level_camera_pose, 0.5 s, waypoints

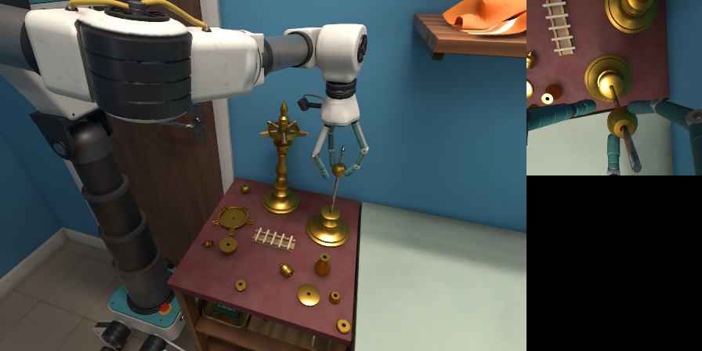R 181 403 562, 12 99 6, 83 -13 54, 42, tips 0 -31 199, 22 12 200, -22 12 200. Camera 638, 0 60 80, 100 1 0
R545601390512599506583487554042t500500500i500500500m500500500

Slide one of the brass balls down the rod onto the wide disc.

R545622390525596515580471552027i499501500m502500500
